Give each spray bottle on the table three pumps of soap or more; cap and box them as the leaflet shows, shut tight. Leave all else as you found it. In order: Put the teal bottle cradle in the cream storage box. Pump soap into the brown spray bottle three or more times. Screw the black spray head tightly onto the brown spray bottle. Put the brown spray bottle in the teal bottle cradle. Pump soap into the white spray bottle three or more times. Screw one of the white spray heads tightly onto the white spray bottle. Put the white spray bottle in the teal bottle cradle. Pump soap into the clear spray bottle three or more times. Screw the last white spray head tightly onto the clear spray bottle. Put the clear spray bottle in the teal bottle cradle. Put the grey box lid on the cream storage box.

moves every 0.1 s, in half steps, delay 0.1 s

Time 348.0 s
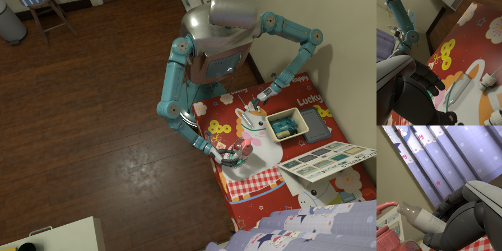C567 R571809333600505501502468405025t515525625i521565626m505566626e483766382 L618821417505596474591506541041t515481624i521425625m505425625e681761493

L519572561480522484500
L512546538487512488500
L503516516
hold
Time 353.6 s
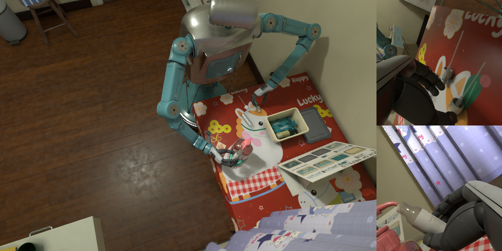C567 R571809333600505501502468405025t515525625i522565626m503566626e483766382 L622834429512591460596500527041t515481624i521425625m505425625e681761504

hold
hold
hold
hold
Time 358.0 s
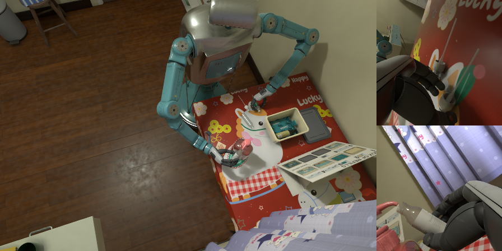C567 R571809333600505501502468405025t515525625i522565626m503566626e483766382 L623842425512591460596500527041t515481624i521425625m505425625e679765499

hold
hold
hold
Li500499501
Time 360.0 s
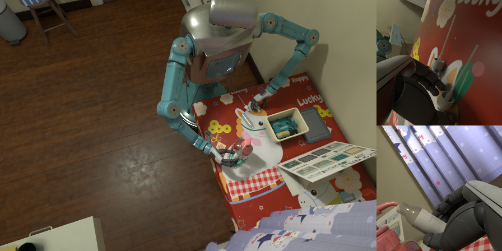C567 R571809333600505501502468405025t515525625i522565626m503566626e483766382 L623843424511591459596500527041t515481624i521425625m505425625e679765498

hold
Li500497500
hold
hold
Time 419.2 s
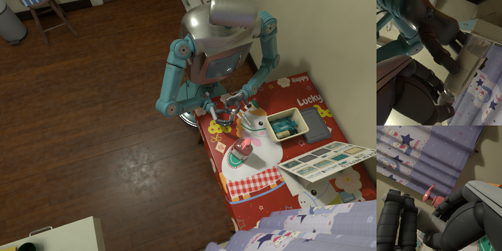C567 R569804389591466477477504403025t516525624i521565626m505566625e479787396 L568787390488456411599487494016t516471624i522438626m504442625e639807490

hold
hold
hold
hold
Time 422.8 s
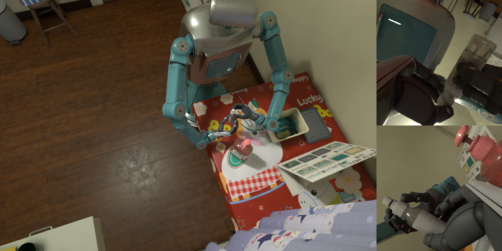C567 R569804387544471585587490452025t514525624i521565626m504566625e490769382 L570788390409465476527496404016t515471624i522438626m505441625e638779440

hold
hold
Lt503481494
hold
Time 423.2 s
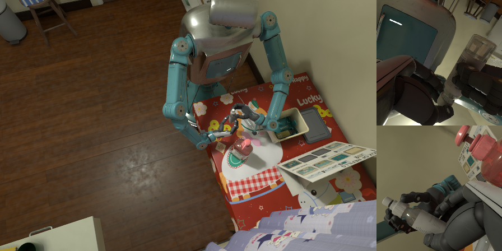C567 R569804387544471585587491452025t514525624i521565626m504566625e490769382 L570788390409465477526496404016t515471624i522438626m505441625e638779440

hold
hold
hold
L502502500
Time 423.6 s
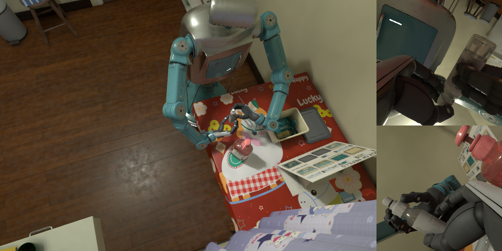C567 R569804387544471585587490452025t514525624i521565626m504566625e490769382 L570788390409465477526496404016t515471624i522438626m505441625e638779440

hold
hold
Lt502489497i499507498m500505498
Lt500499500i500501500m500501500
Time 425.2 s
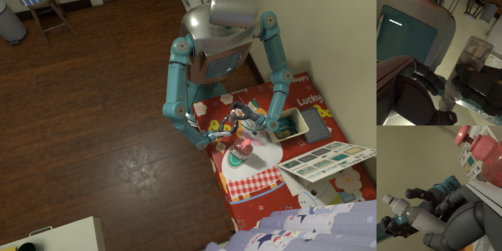C567 R569804387544471585587490452025t515525624i521565626m503566625e490769382 L570789390409465477526496404041t515481624i521425625m504424625e638779440

R498500500500506500500 L500500500502494498500
R496500501502520500500 L498498502502480489500
R495500503504530499500 L499498506501470484500
R495500505503534497500 L500496508502466483500
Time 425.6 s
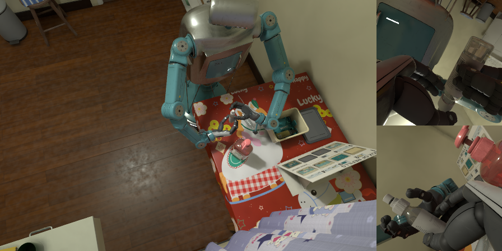C567 R569804387549471582584490447025t515525624i521565626m503566625e487769383 L570789389410468471532496405041t515481624i521425625m504425625e643779443

R497502503503536497500 L499498506504466483500e566490549
R497502503506536499500 L499498506504466483500
R495500505506534499500 L497498507505466485500
R495500505504534499500 L497498507507466484500
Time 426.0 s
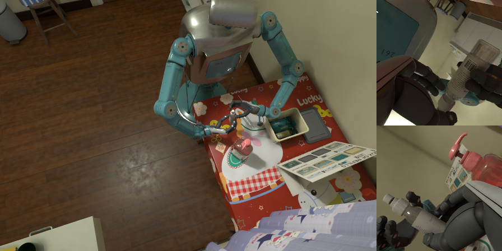C567 R569804387568468566567492427025t515525624i521565626m503566625e477771386 L570789390417480448554492416041t515481624i521425625m504425625e656778454

R497502505504536499500 L497498507509466486500
R497502505503536497500 L497498505509466486500
R497500507505534497500t502520495e484522522 L495498505510466488500
R497500505505534497500 L495498505510466488500
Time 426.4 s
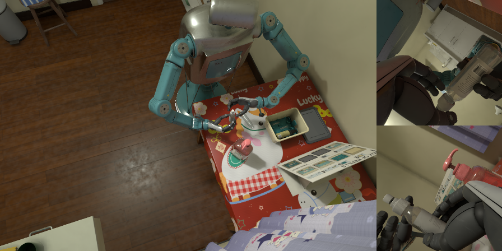C567 R569804388582465546547493412025t516525624i521565626m503566625e470776391 L569789390431492428572490431041t515481624i521425625m504425625e664775462

R499500506505534497500 L495496505512466489500
R499500506503534497500 L495496503512466489500
R499500506504534499500 L496496501512466491500
R499500506506536499500 L494498501512466491500
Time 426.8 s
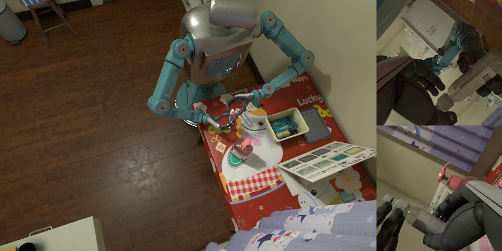C567 R569804388590462523523496403025t515525625i521565626m503566625e468781396 L569789391451503413586488451041t515481624i521425625m504425625e669769463

R499502506505536497500 L495498503515466493500
R499502506503534497500 L494498501515466495500
R501500506504534499500e519532521 L494498501515466495500
R501498506504534499500 L494498501516466497500
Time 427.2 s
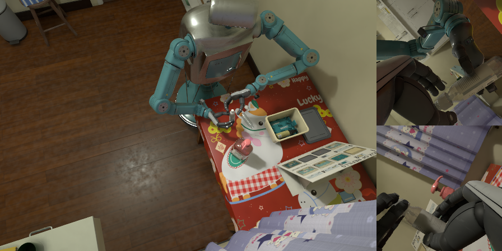C567 R569804388592461498498499400025t515525625i521565626m503566625e470788402 L569788391474514405595488472041t515481624i521425625m504425625e668760456

R501500506505534497500 L494498501516466497500
R501500506505536497500 L494498499516466499500
R503500505504530499500 L496498499514472499500
L498498500508484500500
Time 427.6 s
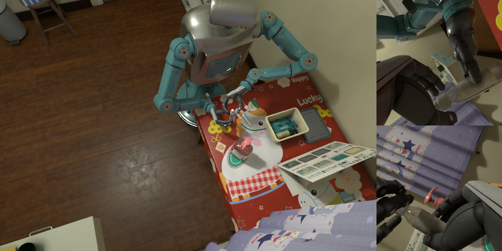C567 R569804388588460474472503404025t515525625i521565626m503566625e475795407 L568789391498526403599488495041t515481624i521425625m504425625e662758447

hold
hold
hold
hold
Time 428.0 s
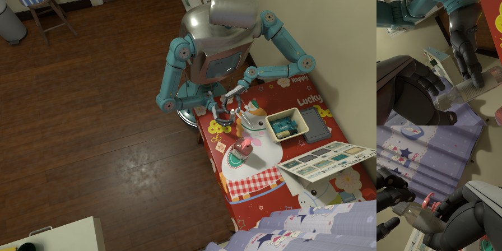C567 R569804388586460468466503406025t515525625i521565626m503566625e477797409 L568788391505529405599488501041t515481624i521425625m504425625e660758445

hold
Rt501520495i500486496m501496499
hold
hold
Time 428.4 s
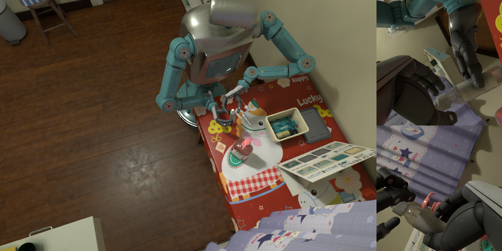C567 R569804388586460468466503406025t515525625i521565626m504566625e477797409 L568788391505529405599488501041t515481624i521425625m504425625e660758445

hold
hold
hold
Rt504520494m500495498
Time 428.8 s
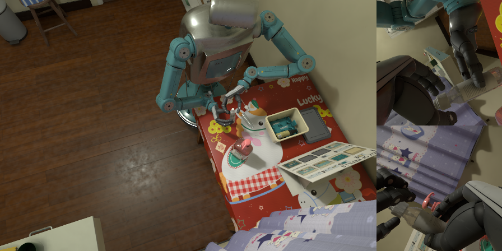C567 R569804388586460468467503406025t514525625i522564626m504566626e476797409 L568789391505529405599488501041t515481624i521425625m504425625e660758445

L500500500500500498500t500496500i500504500m500503500
L498498500497500495500t500495500i500505500m500504500
L498496500494500493500t500495500i500505500m500504500
Lt500495500i500505500m500504500
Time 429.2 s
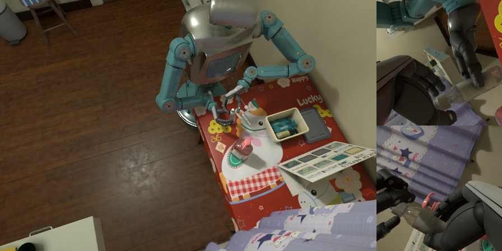C567 R569804388586460468467503406025t515525624i522565626m504566625e476797409 L568788391505528404599486501035t515478624i521428625m504428625e660758445

Lt500496500i500505500m500504500
L498500500t500496500i500505500m500504500
Lt500496500i500505500m500504500
Lt500495500i500505500m500504500
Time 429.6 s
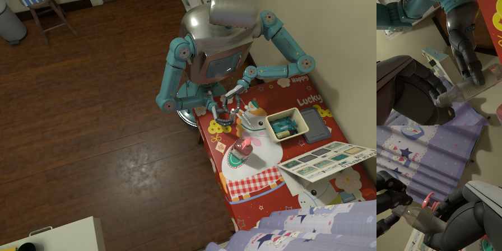C567 R569804388586460468467503406025t515525624i522565626m504566625e476797409 L568788391506527404599484501025t515473625i521434625m504432625e659758444

Lt500500499i500501500m500504500
Lm500504500
Lt500500499m500505500
Lt500497500i500503499m500499500
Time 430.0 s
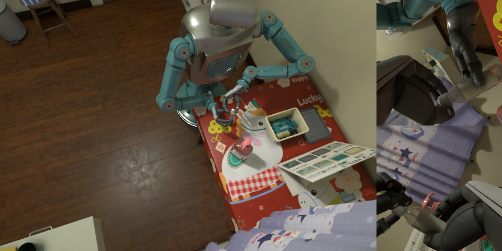C567 R569804388586460468467503406025t515525624i522565626m504566625e476797409 L568788391506527404599484501022t515473624i521436626m504436625e659758444

R500500500500496500500 L502500500500506500500t501489498i500507498m500501499
R499500496496482501500 L504500499504518499500t501482496i500511497m500503498
R499500494494470501500 L508500498505530497500t501481495i499512497m500505498
R498500492494464501500 L508500498505536497500t501484495i499512496
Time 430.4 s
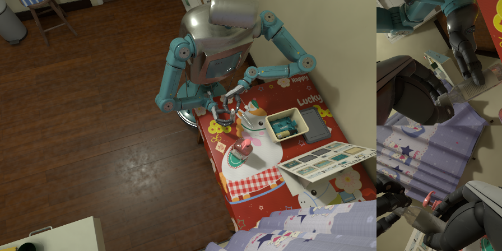C567 R569804388588460473472502404025t515525624i522565626m504566625e475796407 L568788391500528404599484496019t515471624i521437625m504437625e661756445

R499500494494462501500e476460466 L508502498506538499500t501484495i499513496m500506498
R499500494494462501500 L507500496508538498500
R498498492494462501500 L507500496508538498500
R498498492494462501500 L507500496507538496500
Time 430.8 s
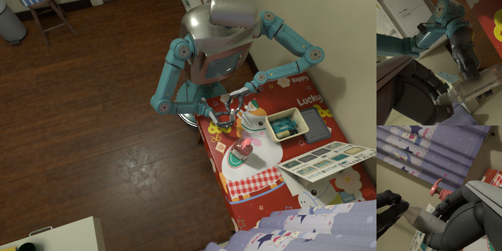C567 R569804388592460499498498400025t515525624i522565626m504566625e470788401 L568788391476532408594483469018t515470624i521437626m504437625e667745449

R501500494492462502500 L507502496507538496500
R501498494492462502500 L507500496506538499500
R501498494495462503500t504520495 L507500494506536499500
R503498493495464503500e514466470 L507502494507536496500
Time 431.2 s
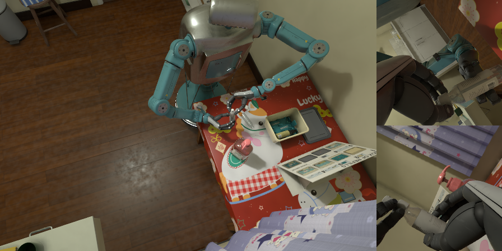C567 R569804388589462526526493404025t515525624i522565626m504566625e469781396 L569788391452536420581484444018t515470624i521437626m504437625e666734448

R503500493494464501500 L507502494507538496500
R503498493494462501500 L505500495507538496500
R503498495494462501500 L505502493505536497500
R503498495492462502500 L505502493505536497500
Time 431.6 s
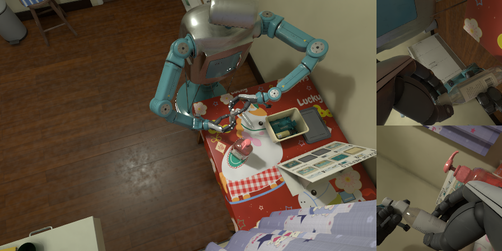C567 R569804387579465551551490414025t515525625i522565626m504566625e473775390 L569788391433540438563487424018t515470624i521437626m504437625e661728443

R505498495492462502500 L505502493506538499500
R505496495495462503500 L503502493506538499500
R505498497495462503500 L503502493506536499500
R505498497494462501500 L501500494505536497500
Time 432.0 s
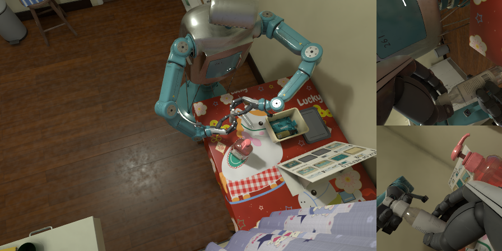C567 R569804387562469572572487432025t515525625i522565626m504566625e480771385 L570788390419543460540490409018t515470624i521437626m504437625e653729436

R505498497494464501500 L500500492505538497500e448526466
R505498497494464501500 L500502492505538497500e443536465
R505498497494466501500 L501502494506532499500
R504498499496480501500 L499502496504518499500
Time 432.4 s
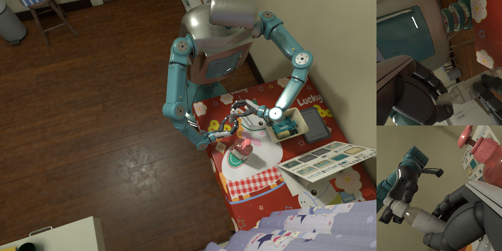C567 R569804387541473587588486454025t516525625i522565626m504566625e491770383 L570788389412546485514493401018t515470624i521437626m504437625e642734429

hold
hold
R500498500
hold
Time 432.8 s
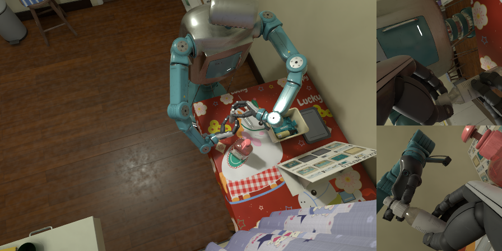C567 R570804387533475591592486463025t516525625i522565626m504566625e496771383 L570788389412546493506495400018t515470624i521437626m504437625e638736427

hold
Li499514495
hold
hold
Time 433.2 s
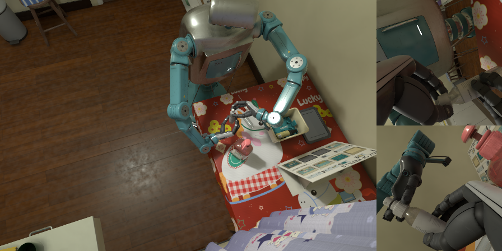C567 R570804387533475591592486462025t515525625i522565626m504566625e496771383 L570788389412546493506495400018t515470624i521437626m503437625e638736427

hold
hold
hold
hold
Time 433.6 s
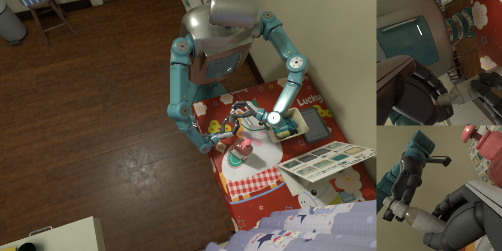C567 R570804387533475591591486462025t515525625i522565626m504566625e496771383 L570788389412546492506495400018t515470624i521437625m503437625e638736427

hold
Lt501491498i500507498m501503499
Lt500499500i500501500m500501500
Lt500501500i500499500m500499500
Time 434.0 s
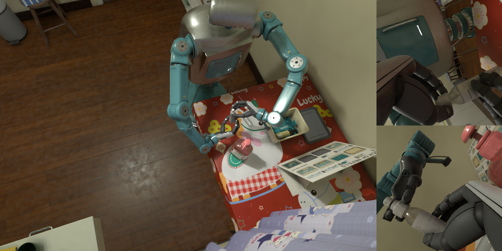C567 R570804387533475591591486462025t515525625i522565626m504566625e496771383 L570788389412546492506495400018t515470624i521437625m504437625e638736427

Lt500501500i500498500m500498500
Lt500501500i500498500m500498500
Lt500502500i500497500m500497500
Rt504520494i499485495m500496499 Lt501508500i500492500m500491500
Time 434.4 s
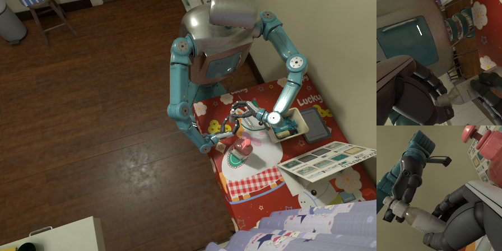C567 R570804387533475591592486462025t515525625i522565626m504566625e496771383 L570788389412546492506495400023t514472624i521435626m504435625e638736427

Lt501510500i500491500m500491500
Lt501507500
Lt500503500
hold
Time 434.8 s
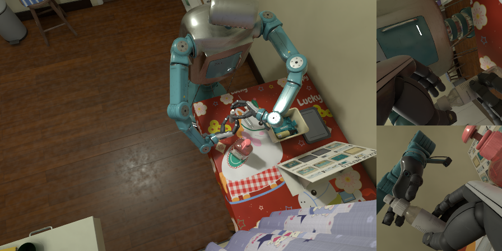C567 R570804387533475591592486462025t516525625i522565626m504566625e496771383 L570788389412546492506495400040t515481625i521426626m503426625e638736427

Lm501500500
hold
Lt500499500
R500500500502506500500 L500500502498496500500
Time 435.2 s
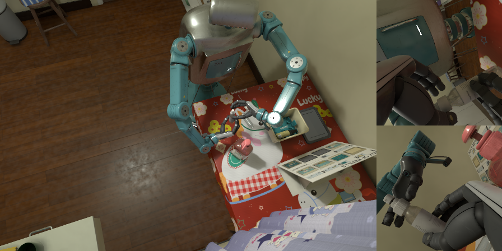C567 R570804387533475591592486462025t517525625i522565626m504566625e496771383 L570788389412546492506495400041t515481625i521425626m504425626e638736427

R498502500503520497500 L499500504496484501500
R495502503505532497500 L499500506496476501500
R495500503505536497500 L499500506494472501500
R495500503505538497500e449502509 L499500506495472503500
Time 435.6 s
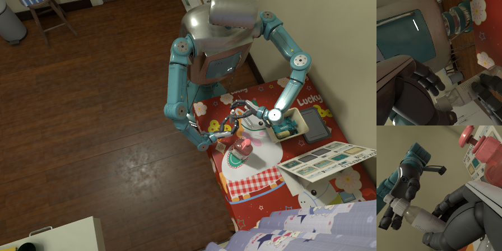C567 R570804387544472585586485451025t517525625i522565626m504566625e490771383 L570788390413546483516493401040t515481625i521425626m504425626e643734430

R495500503505538497500 L501500506495472503500
R495502505505536497500 L501500504494472501500
R495502505505536497500 L499500504494472501500
R497502505507536496500t502520494 L497500507497472503500
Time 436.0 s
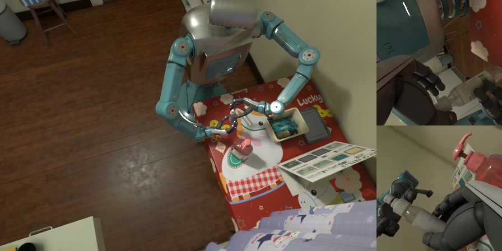C567 R569804387565468569569486429025t517525625i522565626m504566625e480772386 L570788390418543463536489407040t515481625i521425626m504425626e653732436

R497502505507538496500 L497500507497472503500
R497502505505538497500 L499502504494474501500
R497500505505536497500 L499502504494474501500
R497500505505536497500 L497500505494472501500
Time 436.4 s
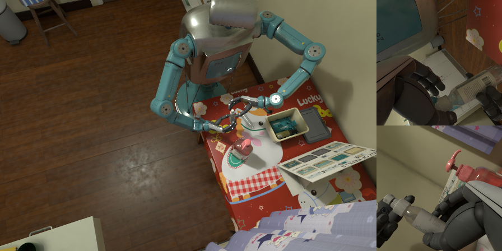C567 R569804387580463548547488412025t516525625i522565626m504566625e472777391 L569788390427541446554486417040t515481625i521425626m504425626e660732442

R497500507505536495500 L497500505496472501500
R497500507505536495500e499530525 L497500505496472501500
R499500506507536496500 L497502505495472503500
R501500506507536496500 L495502503495472503500
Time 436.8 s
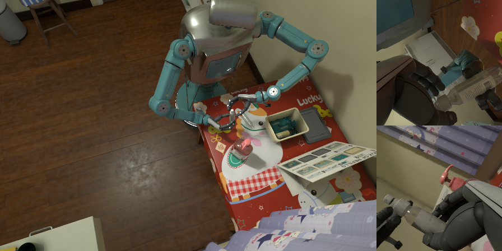C567 R569804387588460524522490403025t516525625i522565626m504566625e470783397 L569788391439538430570484430040t515481625i521425626m504425626e664732446

R502502508505538497500 L495502503494472501500
R499502506505538497500 L495500503494472501500
R499500506505536497500 L495500503496472501500
R501500506505536497500 L495500503497472503500
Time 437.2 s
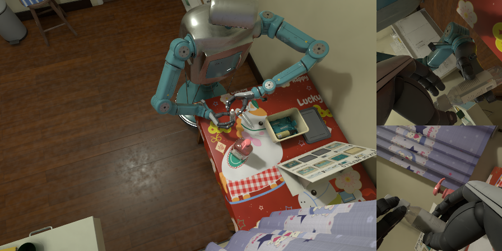C567 R569804388590457497495495400025t516525625i522565626m504566625e471791403 L569789391455534418583483447040t515481625i521425626m504425626e667736449

R503500505505536495500e533536528 L495502503495472503500
R503500505505530497500 L498502502496478501500
R500500502504516499500t501520494 L498500500498488500500
hold
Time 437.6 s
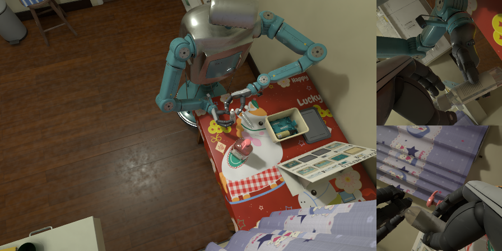C567 R569804388586456474470499404025t516525625i522565626m504566625e477798409 L569789391471531410592483464040t515481625i521425626m504425626e667742449

R500500500500500498500
hold
hold
hold
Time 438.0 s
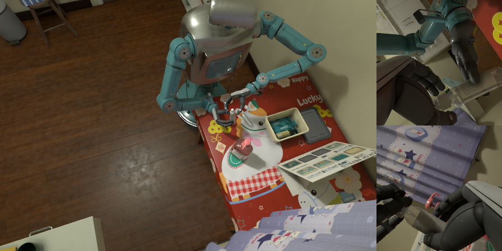C567 R569804388585455472468500405025t515525624i522565626m504566626e477798410 L569789391472531409592483466040t515481625i521425626m504425626e667742449

hold
hold
hold
hold
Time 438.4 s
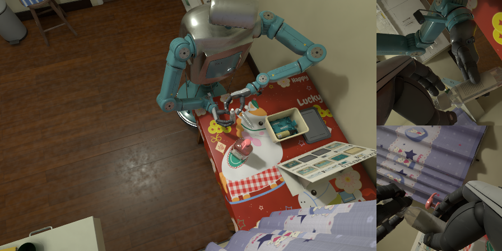C567 R569804388585455472468500405025t515525624i522565626m504566626e477798410 L569789391472531409592483466040t515481625i521425626m504425626e667743449

hold
hold
hold
L500500500500500498500t500499500i500502500m500501500
